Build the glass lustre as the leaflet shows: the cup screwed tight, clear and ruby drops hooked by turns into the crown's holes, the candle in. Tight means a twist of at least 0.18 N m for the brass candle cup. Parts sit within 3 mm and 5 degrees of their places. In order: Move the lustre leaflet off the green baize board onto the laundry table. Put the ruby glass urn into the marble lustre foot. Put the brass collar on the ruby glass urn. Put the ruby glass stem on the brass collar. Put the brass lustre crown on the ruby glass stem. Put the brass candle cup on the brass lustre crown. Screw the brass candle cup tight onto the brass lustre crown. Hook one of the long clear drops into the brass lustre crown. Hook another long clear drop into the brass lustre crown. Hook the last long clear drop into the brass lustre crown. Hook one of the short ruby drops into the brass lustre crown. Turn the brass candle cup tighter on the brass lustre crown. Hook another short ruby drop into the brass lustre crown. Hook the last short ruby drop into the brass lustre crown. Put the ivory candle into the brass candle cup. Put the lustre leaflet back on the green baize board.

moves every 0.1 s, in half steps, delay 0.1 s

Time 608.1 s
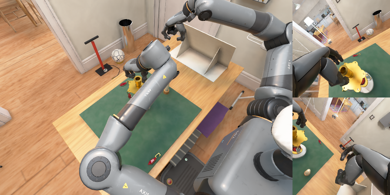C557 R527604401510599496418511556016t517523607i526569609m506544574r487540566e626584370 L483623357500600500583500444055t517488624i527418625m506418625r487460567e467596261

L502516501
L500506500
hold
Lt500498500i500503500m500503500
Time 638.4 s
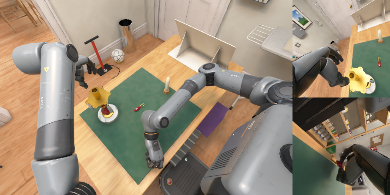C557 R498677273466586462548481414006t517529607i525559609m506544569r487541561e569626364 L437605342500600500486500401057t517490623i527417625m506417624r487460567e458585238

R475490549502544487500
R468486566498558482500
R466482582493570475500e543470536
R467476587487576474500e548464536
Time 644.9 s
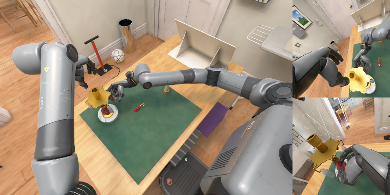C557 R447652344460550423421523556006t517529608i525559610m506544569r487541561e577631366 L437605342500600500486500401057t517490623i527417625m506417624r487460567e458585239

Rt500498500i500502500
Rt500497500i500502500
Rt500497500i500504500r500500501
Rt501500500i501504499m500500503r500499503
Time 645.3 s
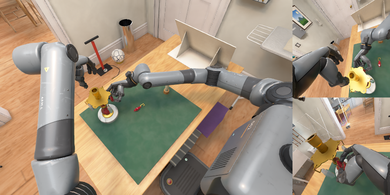C557 R447652344460550423421523556009t516527608i525561610m506544569r487541560e577631366 L437605342500600500486500401057t517490623i527417625m506417624r487460567e458585239

Rm500500505r500499505
Rt501502500
R502500501500502500500m500500503r500500503
R503500502502510501500r500500502
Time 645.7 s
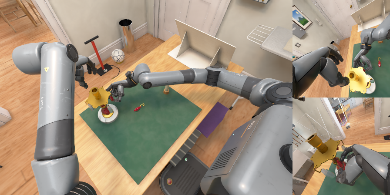C557 R447652344460550423421523556011t517527608i526565609m506544573r487540565e577631366 L437605342500600500486500401057t517490623i527417625m506417624r487460567e458585239

R505498503504522505500m500500501
R506496502505536506500e525550476
R507494500506544509500
R506496499504540508500
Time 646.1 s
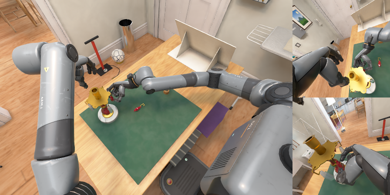C557 R448651346447550431430520568011t517527608i526565609m506544574r487540566e581637364 L436605342500600500486500401057t517490623i527417625m506417624r487460567e458585239

R503498500503528507500
R500500500502516504500
hold
hold
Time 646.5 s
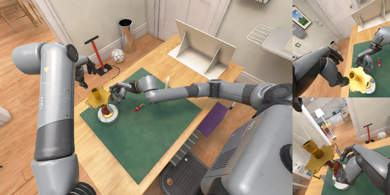C557 R448651346432549446446515583011t517527608i526565609m506544574r487540566e583646356 L437605342500600500486500401057t517490623i527417625m506417624r487460567e458585239

hold
hold
R500498500500494500500
R500498503500490500500t500503500i500497500
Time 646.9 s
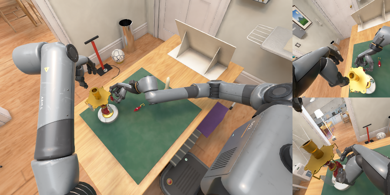C557 R448651346432549446446515583011t517527608i526565609m506544574r487540566e583646356 L437605342500600500486500401057t517490623i527417625m506417624r487460567e458585238

R500498503500492500500t500505500i500495500
R500500503
Ri500495500
Ri500495500
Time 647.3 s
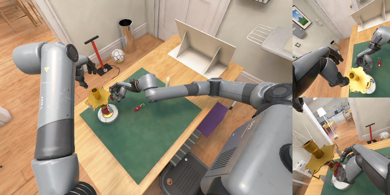C557 R448651347434549443442515580004t517531608i525561609m506544574r487540566e583645358 L437605342500600500486500401057t517490623i527417625m506417624r487460567e458585238

Rt500501500i500495500
Rt500499499i500499499
Rt500501498i500499498m500500498r500500498
Rm500500497r500500497
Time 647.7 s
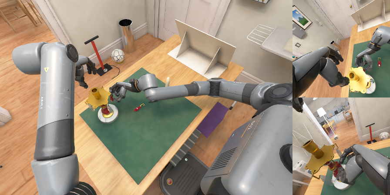C557 R448651347434549443442515580003t517531608i525557609m506544574r487540566e583644358 L437605342500600500486500401057t517490623i527417625m506417624r487460567e458585238

Rt501504499i500497499m500500497
R501500498500498500500i500497500m500500497r500500497
R500500500500492500500r500501498
R499500502500482500500t500503499m500500498
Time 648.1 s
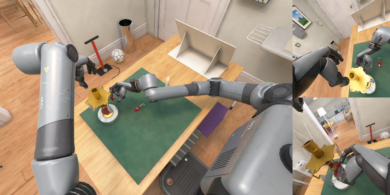C557 R448651346435549442441515579003t517531608i525558609m506544570r487540563e583644358 L437605342500600500486500401057t517490623i527417625m506417624r487460567e458585238

R497500505501472498500
R495500507501464498500r500500499
R498500506500468500500
R499498504500478500500e490456525
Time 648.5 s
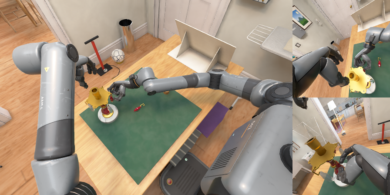C557 R448651347449550430425515565003t517531608i525557610m506544569r487541561e582636364 L437605342500600500486500401057t517490623i527417625m506417624r487460567e458585238

R500498503500488500500
hold
hold
hold
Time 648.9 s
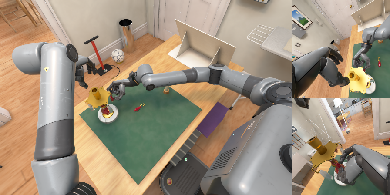C557 R448651347454550426421515559003t517531608i525557610m506544569r487541561e581630368 L436605342500600500486500401057t517490623i527417625m506417624r487460567e458585238

hold
R500500503
R502500504t501502499
Rt500501500i500499500
Rt500499500i500501500
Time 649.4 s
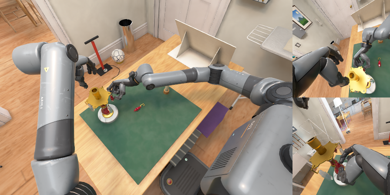C557 R448651347454550426421515559003t517531608i525557610m506544569r487541561e581630368 L436605342500600500486500401057t517490623i527417625m506417624r487460567e458585239

Rt500498500i500502500
Rt500497500i500503500
Rt500495500i501507499m500500503r500499503
Rt500497500m500500504r500499504
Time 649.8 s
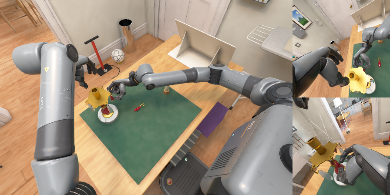C557 R448651347454550426421515559006t517529608i525560610m506544569r487541561e581630368 L437605342500600500486500401057t517490623i527417625m506417624r487460567e458585239

Rt500499500m500500504r500500504
Rm500500503r500500503
hold
hold
R503500500500508500500
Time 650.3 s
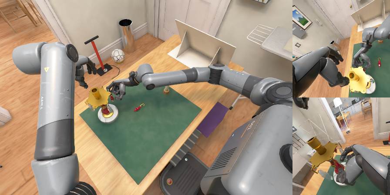C557 R448651347454550426421515559011t517527608i526565609m506544574r487540566e581630368 L437605342500600500486500401057t517490623i527417625m506417624r487460567e458585239

R504500498500520500500
R506500495500536500500
R507498493500548500500
R507498490500556500500
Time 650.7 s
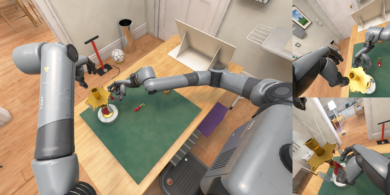C557 R449651348444550434430515570011t517527608i526565609m506544574r487540566e583636365 L436605342500600500486500401057t517490623i527417625m506417624r487460567e458585239

R506496492500562500500
R504498491499564502500e475556425
R501500488499564502500e465540428
R499502487500560500500e456518441
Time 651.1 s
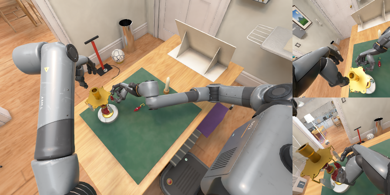C557 R449650347421550463466516593011t517527608i526565609m506544574r487540566e581651351 L437605342500600500486500401057t517490623i527417625m506417624r487460567e458585239

R498502489500554500500e452496464
R497500490502542501500e457490477
R497500493500530500500e468494480
R500500497500514500500
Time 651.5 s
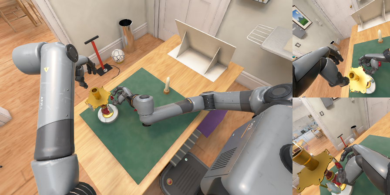C557 R449651346413549496504516599011t517527608i526565609m506544574r487540566e573652342 L436605342500600500486500401057t517490623i527417625m506417624r487460567e458585239

hold
hold
hold
hold
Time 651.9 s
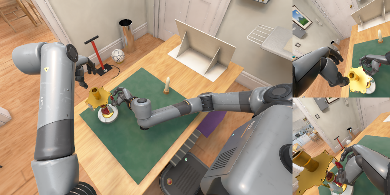C557 R449651346413549501510516598011t517527608i526565609m506544574r487540566e571652340 L437605342500600500486500401057t517490623i527417625m506417624r487460567e458585239

hold
R500500500501496498500
R500502503501490498500
R501502506500486500500
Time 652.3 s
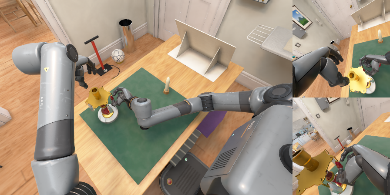C557 R449651346413550499508516598011t517527608i526565609m506544574r487540566e571652341 L436605342500600500486500401057t517490623i527417625m506417624r487460567e458585239

R501502506500486500500t501503500i500498500
Rt501505500i500495500
R500500500500496500500
Rt500503500i500495500
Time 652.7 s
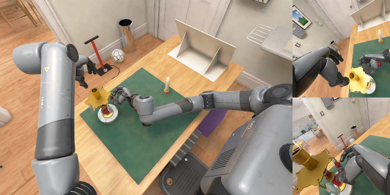C557 R449651347414550493501516599006t518531608i525562609m506544574r487540566e573652343 L437605342500600500486500401057t517490623i527417625m506417624r487460567e458585239

R501498498500500500500i500495500
Ri500495500
R500500500t500498499i500499499
Rt500500498m500500498r500500498
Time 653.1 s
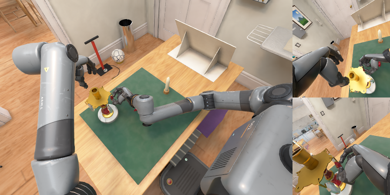C557 R449651347414550492500516599003t517531608i525558609m506544574r487540566e574652343 L437605342500600500486500401057t517490623i527417625m506417624r487460567e458585239

Rt501503499i500498499m500500497r500500497
Ri500497500m500500497
R500498500500498500500t500503500m500500497r500500497
R499500502500490500500i500497499r500501498
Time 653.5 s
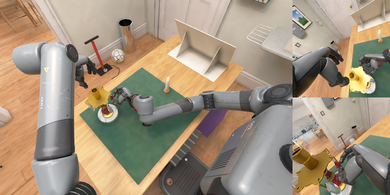C557 R449651347414550492500516599003t518531608i525558609m506544571r487540564e573652343 L437605342500600500486500401057t517490623i527417625m506417624r487460567e458585239

R499500504500480500500m500500498
R500502507500468500500
R499502509500460500500e531484542
R500500507500464500500e527480541
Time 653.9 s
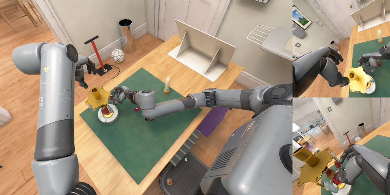C557 R448651347416550477482515597003t517531608i525557609m506544569r487541562e577651347 L437605342500600500486500401057t517490623i527417625m506417624r487460567e458585239

R499500504500474500500
R499500502500486500500
hold
hold
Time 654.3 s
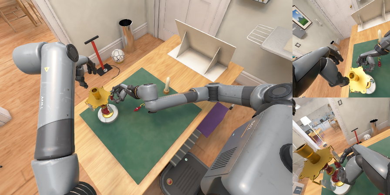C557 R448651347421550464467515593003t517531608i525557609m506544569r487541562e581648353 L437605342500600500486500401057t517490623i527417625m506417624r487460567e458585238

hold
hold
R504500501500504500500
R506500499500508500500
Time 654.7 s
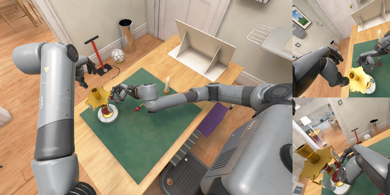C557 R448651347421550464467515593003t517531608i525557609m506544569r487541562e581648353 L437605342500600500486500401057t517490623i527417625m506417624r487460567e458585238

R506500499500512500500
R506500499500512500500t501502499i500498499
Rt500501500i500499500
Rt500499500i500501500
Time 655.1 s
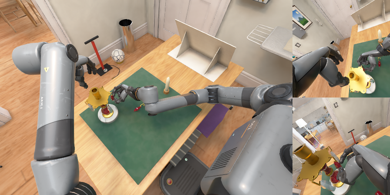C557 R450651347418550470475515595003t517531608i525557609m506544569r487541562e581650351 L437605342500600500486500401057t517490623i527417625m506417624r487460567e458585238

Rt500498500i500502500
Rt500497500i500503500
R500498500t500495500i501507500m500500502r500500502
Rt500498500m500500504r500499503
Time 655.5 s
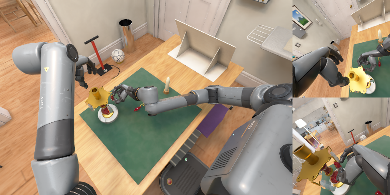C557 R450651347418550470475515596007t517529608i525560609m506544569r487541562e581650351 L437605342500600500486500401057t517490623i527417625m506417624r487460567e458585238

Rm500500504r500499504
Rm500500503
Rm500500502
Rr500500501
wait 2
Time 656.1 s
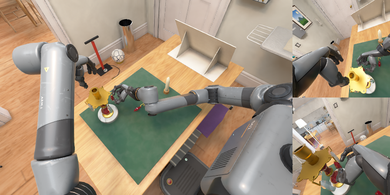C557 R450651347418550470475515596011t517527608i526565609m506544574r487540566e581650351 L437605342500600500486500401057t517490623i527417625m506417624r487460567e458585238

R497500498499504502500
R493498495499506502500t500503500i499497500
Rt500505500i499495500
R497498498500502500500i499495500
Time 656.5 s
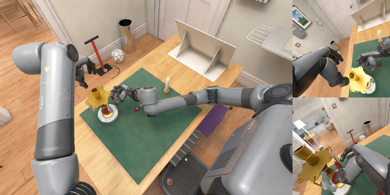C557 R449651347417549472477516596008t517529608i525563609m506544574r487540567e580650350 L437605342500600500486500401057t517490623i527417625m506417624r487460567e458585238

R500500500i499494500
Ri499494500
Rt500497499i500499499
Rt501500498i500499498m500500499r500500499
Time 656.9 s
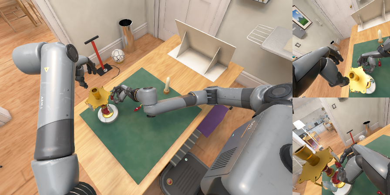C557 R449651347417549473478516596003t517531609i525557610m506544574r487540567e579650349 L437605342500600500486500401057t517490623i527417625m506417624r487460567e458585238

Rm500500497r500500497
Rt501502499i500497499
Rt500502500m500500497r500500497
Rm500500497r500501498
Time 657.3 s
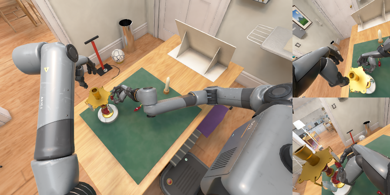C557 R449651347417549473478516596004t517530607i525557609m506544572r487540564e579650349 L437605342500600500486500401057t517490623i527417625m506417624r487460567e458585238

R500500500500494500500r500501498
R499500502500488500500
R498500503500484500500t500503499
R500500503500486500500
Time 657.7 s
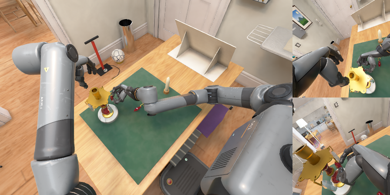C557 R448651347419549468472516595004t517530608i525556609m506544569r487541562e580650350 L437605342500600500486500401057t517490623i527417625m506417624r487460567e458585238

R500500503500492500500
R500500500
hold
hold
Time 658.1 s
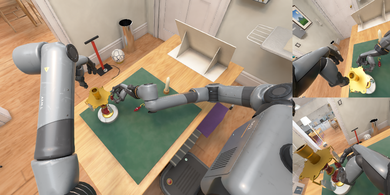C557 R448651347421549464467516593004t517530608i525557609m506544569r487541562e581649352 L437605342500600500486500401057t517490623i527417625m506417624r487460567e458585238

hold
R503500500500506500500
R504500498500512500500
R505500496500514500500e494506491
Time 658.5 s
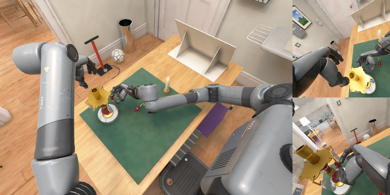C557 R449651347420549466470516594004t517530608i525557609m506544569r487541562e581649352 L437605342500600500486500401057t517490623i527417625m506417624r487460567e458585238

R504500498500512500500t501502499i500499499
R503498500500508500500t500501500i500499500
Rt500499500i500501500
R500500500t500498500
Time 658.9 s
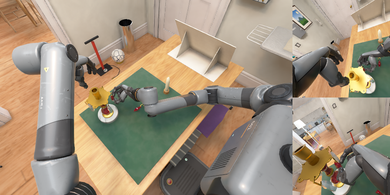C557 R449651347418549472477516596004t517530608i525557609m506544569r487541562e580650350 L436605342500600500486500401057t517490623i527417625m506417624r487460567e458585239

Rt500497500i500503500
Rt500495500i501508500m500500502r500500502
Rt500498500m500500504r500499503
Rt501500500m500500504r500499504
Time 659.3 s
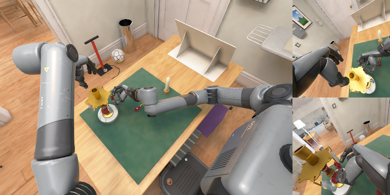C557 R449651347418549472477516596011t517526608i525562609m506544570r487541563e580650350 L437605342500600500486500401057t517490623i527417625m506417624r487460567e458585239

Rt500502500m500500503
Rt500501500m500500502r500500502
hold
hold
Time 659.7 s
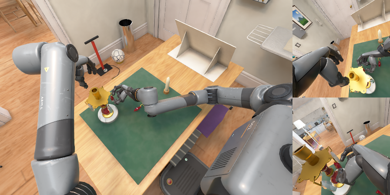C557 R449651347418549472477516596011t517527608i526565609m506543574r487540566e580650350 L437605342500600500486500401057t517490623i527417625m506417624r487460567e458585239

hold
R500498500500506500500
R500498497500514500500
R496500495500516500500
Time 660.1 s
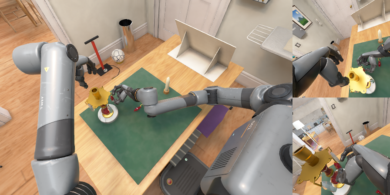C557 R449651347417549475480516597011t517527608i526565609m506544574r487540566e579651349 L437605342500600500486500401057t517490623i527417625m506417624r487460567e458585239

R496500495500514500500
R500498497500508500500
hold
R500500500
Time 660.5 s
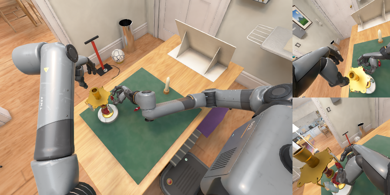C557 R449651347415549482488516598011t517527608i526565609m506544574r487540566e577652346 L436605342500600500486500401057t517490623i527417625m506417624r487460567e458585239

Rt500503500i500498500
Rt500505500i499495500
hold
Ri499495500
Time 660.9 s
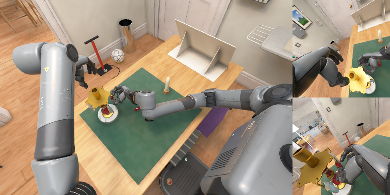C557 R449651347415549481488516598006t517530608i525562609m506544574r487540566e577651346 L437605342500600500486500401057t517490623i527417625m506417624r487460567e458585239

Ri499495500
Rt500501500i499495500
Rt500499499i500500499
Rt501501498i500499498m500500498r500500498
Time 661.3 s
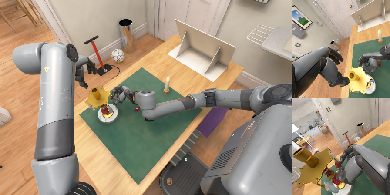C557 R449651347415549481488516598003t517531608i525557609m506544574r487540566e577651346 L437605342500600500486500401057t517490623i527417625m506417624r487460567e458585239

Ri500500499m500500497r500500497
Rt501503499i500497500m500500497
Rm500500497r500500497
R500500503500488500500r500501498
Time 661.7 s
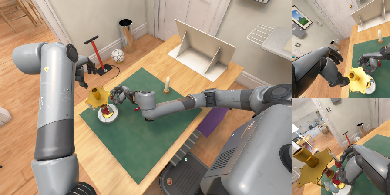C557 R449651347415549481488516598003t517531607i525558609m506544571r487540564e577651346 L437605342500600500486500401057t517490623i527417625m506417624r487460567e458585239

R499500504500476500500m500500498r500501498
R498500506500472500500t500503499
R498500506500472500500e518482533
R500500503500482500500
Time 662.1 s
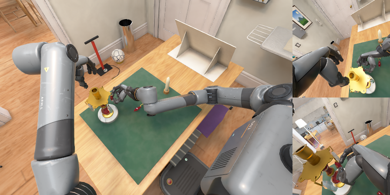C557 R448651347419549468472516595003t517531608i525557609m506544569r487541561e579650350 L437605342500600500486500401057t517490623i527417625m506417624r487460567e458585238

hold
R500500500
hold
hold
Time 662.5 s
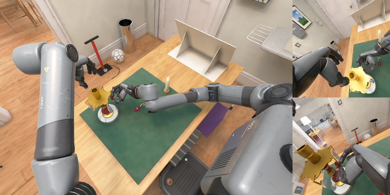C557 R448651347421549464467516593003t517531608i525557609m506544569r487541561e581648353 L437605342500600500486500401057t517490623i527417625m506417624r487460567e458585238

hold
R503500500500506500500
R503500500502510501500
R501500498502514501500
R501500498500514500500t500502500
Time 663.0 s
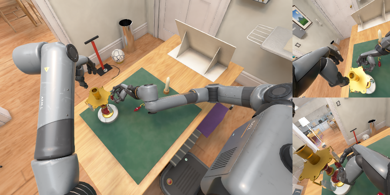C557 R449651347419549467471515594003t517531608i525557609m506544569r487541561e581649352 L437605342500600500486500401057t517490623i527417625m506417624r487460567e458585238

Rt500501500i500499500
Rt500499500i500501500
Rt500499500i500502500
Rt500497500i500504500m500500501r500500501
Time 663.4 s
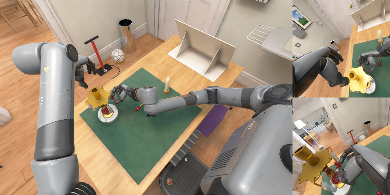C557 R449651347418549472477516596003t517531608i525557609m506544569r487541561e580650350 L437605342500600500486500401057t517490623i527417625m506417624r487460567e458585238

Rt500495500i501507500m500500503r500499503
Rt500498500m500500504r500499504
Rm500500504
Rr500500502
